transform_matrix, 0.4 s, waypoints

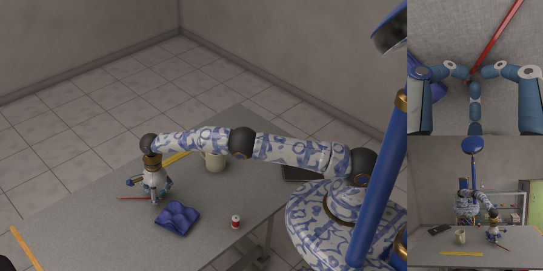R 608 342 10, 0 0 -100, 73 -68 0, 20, tips 0 -18 133, 16 9 133, -16 9 133. Camera -322 909 1191, 58 -50 -64, -66 -75 -1
matrix: 0.683 0.731 -0.001 0.608 0.731 -0.683 0.002 0.342 0.001 -0.002 -1.000 0.010; gripper: 0.020; thumb: 0.000 -0.018 0.133; index: 0.016 0.009 0.133; middle: -0.016 0.009 0.133

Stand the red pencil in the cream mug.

matrix: 0.674 0.739 -0.002 0.603 0.739 -0.674 0.002 0.340 0.000 -0.003 -1.000 0.005; middle: -0.015 0.009 0.133
